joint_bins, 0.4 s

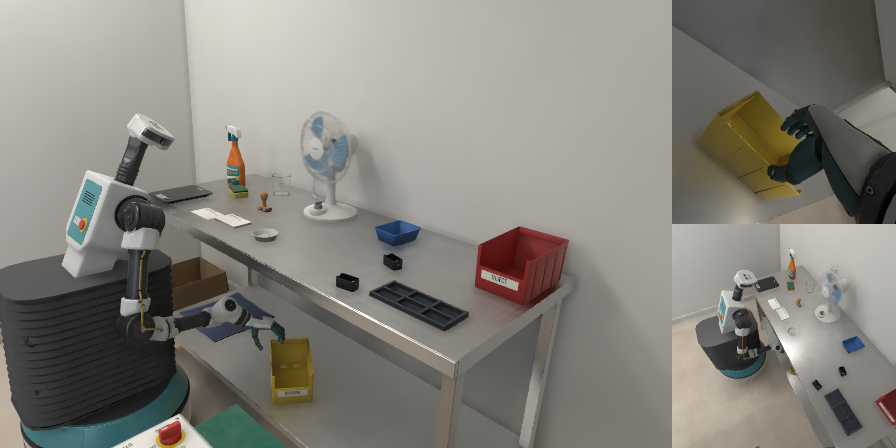R joints 3 13 104 -32 -42 47, 467 -363 382, 19 -24 -95, 89 -38 27, 60, tips 15 9 124, 21 84 125, 4 85 125, -13 85 122, -28 86 109. Torso joints 42. Camera -483 -1653 1414, 66 67 -33, 72 -70 3

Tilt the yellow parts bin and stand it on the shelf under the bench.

124 176 188 204 42 124 160 128 128 128 128 128 128 128 128 128 128 128 128 128 128 128 128
